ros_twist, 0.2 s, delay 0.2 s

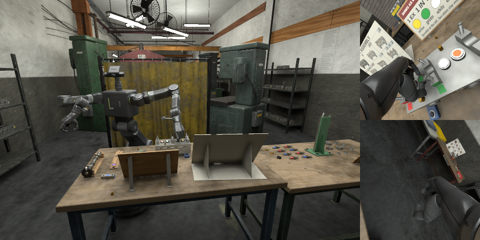R 531 -46 203, -5 -10 -99, 90 -43 0, 18, tips 17 24 107, 17 70 108, 6 43 74, -10 40 66, -22 39 60. L 240 664 102, -4 9 -99, -90 -43 -1, 11, tips 17 -28 107, 18 -63 108, 6 -45 64, -10 -43 57, -22 -41 52. Base. Camera 1398 1050 590, -92 -29 -26, -30 95 -1

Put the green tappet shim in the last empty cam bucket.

right_twist: {linear: {x: 0.000, y: 0.000, z: 0.000}, angular: {x: 0.00, y: 0.00, z: 0.00}}
right_gripper: {position: 0.018}
right_thumb: {thumb_x: 0.000, thumb_y: 0.000, thumb_z: 0.000}
right_index: {index_x: 0.000, index_y: 0.000, index_z: 0.000}
right_middle: {middle_x: 0.000, middle_y: 0.000, middle_z: 0.000}
right_ring: {ring_x: 0.000, ring_y: 0.000, ring_z: 0.000}
right_little: {little_x: 0.000, little_y: 0.000, little_z: 0.000}
left_twist: {linear: {x: -0.001, y: 0.001, z: 0.042}, angular: {x: 0.00, y: 0.00, z: 0.00}}
left_gripper: {position: 0.019}
left_thumb: {thumb_x: 0.003, thumb_y: 0.002, thumb_z: -0.005}
left_index: {index_x: -0.002, index_y: -0.009, index_z: 0.000}
left_middle: {middle_x: 0.000, middle_y: 0.004, middle_z: 0.027}
left_ring: {ring_x: 0.000, ring_y: 0.005, ring_z: 0.010}
left_little: {little_x: 0.003, little_y: 0.008, little_z: 0.010}
cmd_vel: {linear: {x: 0.000, y: 0.000}, angular: {z: 0.00}}
